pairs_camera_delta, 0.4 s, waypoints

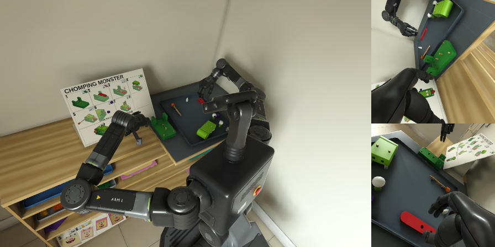R 129 -184 1353, -11 71 69, -86 29 -43, 36, tips 15 21 124, 24 72 125, 6 72 125, -10 41 66, -21 39 60. L -247 29 1028, -43 37 82, -71 43 -56, 96, tips 15 12 123, 24 -106 124, 6 -106 125, -10 -40 66, -21 -39 60. Base. Camera 1663, 12 -71 -69

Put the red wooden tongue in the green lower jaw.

R: position x=-7 y=+40 z=+38 grip=+1 thumb thumb_x=+0 thumb_y=-1 thumb_z=+0 index index_x=+0 index_y=+0 index_z=+0 middle middle_x=+0 middle_y=+0 middle_z=+0 ring ring_x=+0 ring_y=+0 ring_z=+0 little little_x=+0 little_y=+0 little_z=+0 | L: position x=+0 y=+0 z=+0 thumb thumb_x=+0 thumb_y=+0 thumb_z=+0 index index_x=+0 index_y=+0 index_z=+1 ring ring_x=+0 ring_y=+0 ring_z=+0 little little_x=+0 little_y=+0 little_z=+0 | base forward=+0 left=+0 turn_left=+0.0
